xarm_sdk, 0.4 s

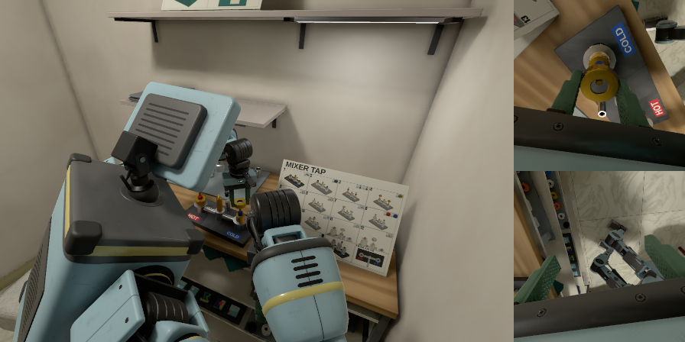R 299 -301 218, 0 0 -100, -77 -63 0, 110. L 442 73 141, 0 0 -100, -95 31 0, 44. Base. Camera 99 -544 687, 48 72 -51, 83 -55 1
right.set_servo_cartesian([299.3, -301.3, 217.9, 179.9, 0.0, -50.8])
right.set_gripper_position(850)
left.set_servo_cartesian([441.9, 73.1, 141.4, -179.8, -0.2, -107.9])
left.set_gripper_position(338)
base.move(0.0, 0.0, 0.0)

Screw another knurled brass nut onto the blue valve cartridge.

right.set_servo_cartesian([299.0, -301.4, 217.8, 179.9, 0.0, -50.8])
left.set_servo_cartesian([441.8, 73.1, 103.5, -179.8, -0.1, -96.1])
left.set_gripper_position(277)
